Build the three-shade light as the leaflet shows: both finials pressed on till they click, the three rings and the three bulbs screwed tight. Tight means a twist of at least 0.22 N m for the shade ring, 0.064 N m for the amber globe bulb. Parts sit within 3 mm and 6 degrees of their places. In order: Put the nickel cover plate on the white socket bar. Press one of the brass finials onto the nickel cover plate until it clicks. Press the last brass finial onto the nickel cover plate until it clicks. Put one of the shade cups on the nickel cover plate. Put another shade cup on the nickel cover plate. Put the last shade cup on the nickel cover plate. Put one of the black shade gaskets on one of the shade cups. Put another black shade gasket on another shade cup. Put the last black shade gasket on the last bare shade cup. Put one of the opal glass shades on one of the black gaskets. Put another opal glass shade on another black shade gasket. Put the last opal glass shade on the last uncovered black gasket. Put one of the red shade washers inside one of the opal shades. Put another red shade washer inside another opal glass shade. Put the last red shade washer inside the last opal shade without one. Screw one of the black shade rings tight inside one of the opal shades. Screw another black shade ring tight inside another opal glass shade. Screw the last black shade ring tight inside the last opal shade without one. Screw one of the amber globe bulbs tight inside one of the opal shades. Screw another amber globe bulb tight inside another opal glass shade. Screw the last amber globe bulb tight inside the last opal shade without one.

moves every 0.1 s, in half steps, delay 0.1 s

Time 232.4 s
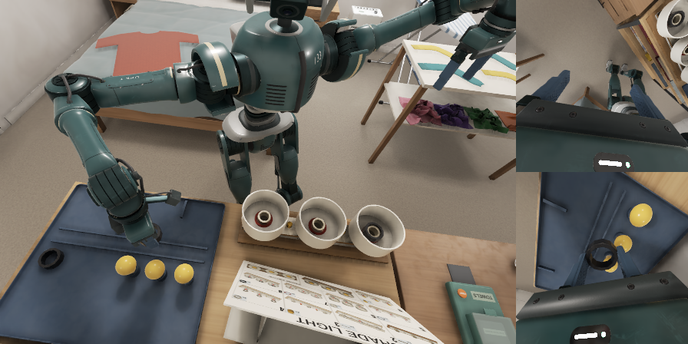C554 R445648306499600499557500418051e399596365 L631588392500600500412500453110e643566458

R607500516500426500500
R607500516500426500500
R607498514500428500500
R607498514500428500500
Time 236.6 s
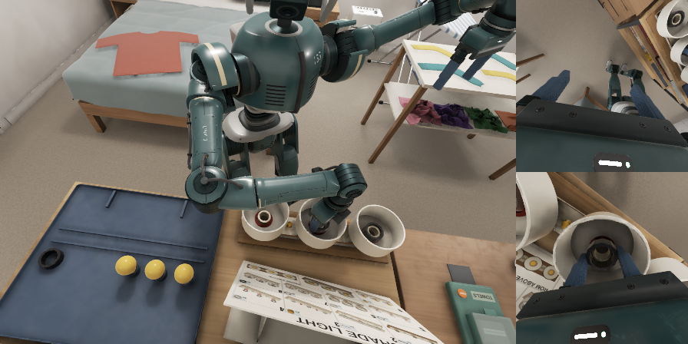C554 R554663324500600500584500554052e480613318 L631588392500600500412500453110e643567458

R500506502498614498500
R500504502498614498500
R500504502498614498500
R500504502498614498500
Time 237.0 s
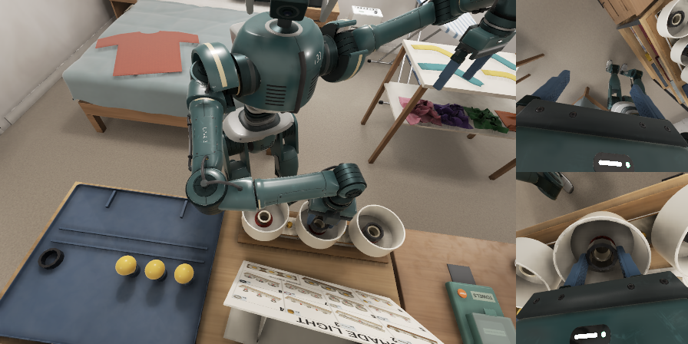C554 R554663324499600500596501473052e480615318 L631588392500600500412500453110e643567458

R500504502498616496500
R500504502498616496500
R500504502498614496500
R500504502496614498500
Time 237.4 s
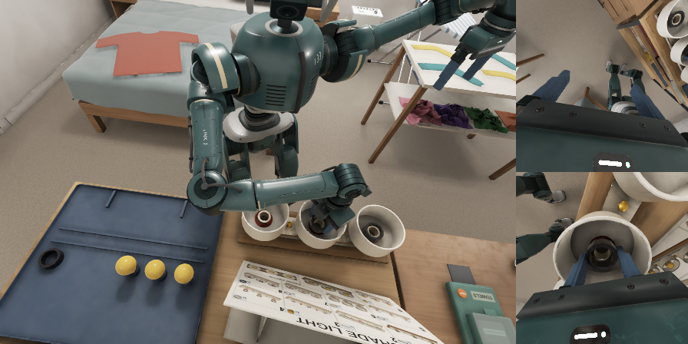C554 R554663324499600501544501410052e480618319 L631588392500600500412500453110e643567458

R500502502496614498500e500500500
R500502502496614498500
R500502502496614498500
R500502502496616500500e502500500
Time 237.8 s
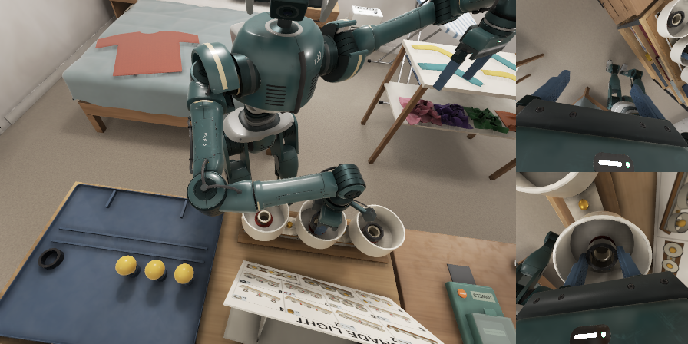C554 R554663324500600501463501407052e480619319 L631588392500600500412500453110e643567458

R500502502496614500500e504490498
R500502502496614500500
R500502502498614500500
R500502502498614500500e502498500
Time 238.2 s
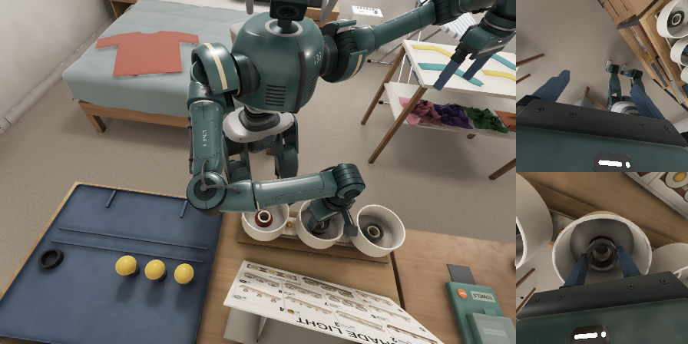C554 R554663324501600500406501466052e480619319 L631587392500600500412500453110e643567458

R500500502498614500500e502490498
R500500502498614500500
R502500502498614500500
R502500502498606498500
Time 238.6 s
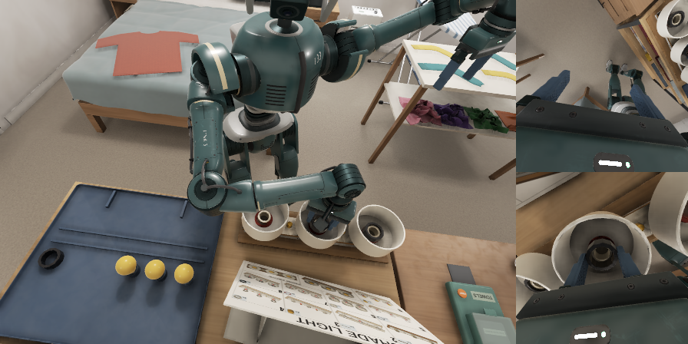C554 R554663324500600500412500547051e480620319 L631588392500600500412500453110e643566458

R502500502498566498500
R500500502498526498500
hold
hold
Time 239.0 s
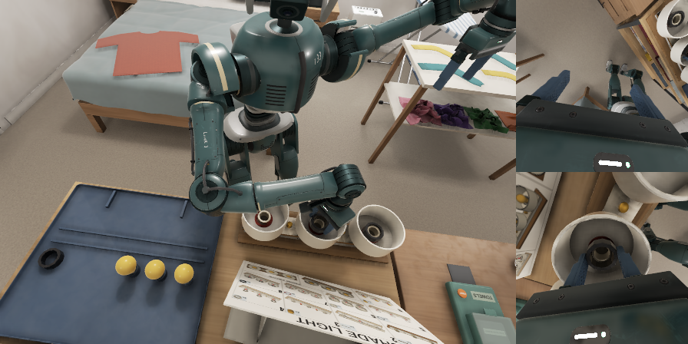C554 R554663324500600501446499584051e481622320 L631588392500600500412500453110e643566458

R500500502498498500514
R500500502498498500509
hold
hold
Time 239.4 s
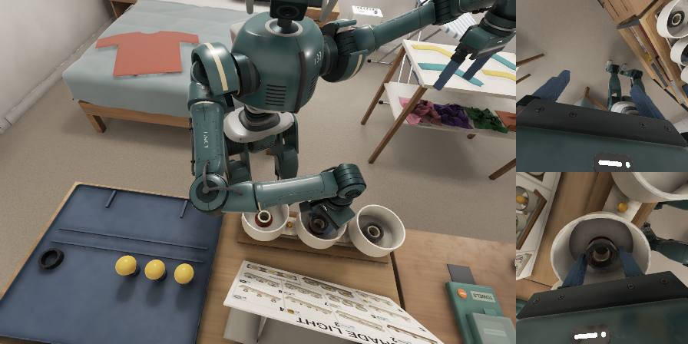C554 R554663325499600500446499584060e481622320 L631588392500600500412500453110e643567458

R500500500500492498500
R500500500500456500500
R500500500500416502500
R502498500502394502500
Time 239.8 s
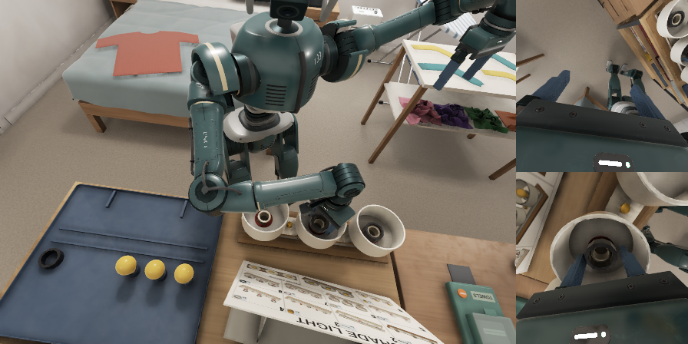C554 R554664325500600500435500576060e480621320 L631588392500600500412500453110e643567458

R500500500502390502500
R500500498500392500500
R500500500502392500500
R500500500502392502500
